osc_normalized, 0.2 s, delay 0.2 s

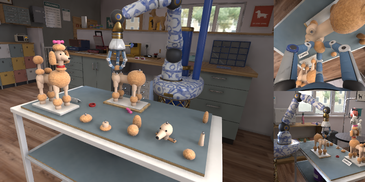R 422 -219 231, 0 1 -100, 88 48 1, 31, tips 0 -24 146, 20 11 146, -20 12 146. Base. Camera 1176 278 385, -86 -42 -31, -45 89 5

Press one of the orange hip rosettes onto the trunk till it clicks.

[0.000, 0.000, -0.070, 0.000, 0.000, 0.000, 0.76, 0.000, 0.000, 0.000, 0.000, 0.000, 0.000, 0.000, 0.000, 0.000, 0.000, 0.000, 0.000]
